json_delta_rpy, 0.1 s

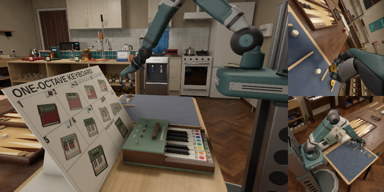R 639 -74 108, 7 -28 -96, 97 23 0, 16, tips 15 33 123, 24 67 125, 7 60 125. Base. Camera 163 828 341, 37 -89 -28, -93 -38 -1

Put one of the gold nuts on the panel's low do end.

{"arm": {"position": {"x": -15.8, "y": 17.1, "z": 0.9}, "rotation": {"roll": -0.1, "pitch": 0.0, "yaw": 2.0}, "grip": 0.01}}
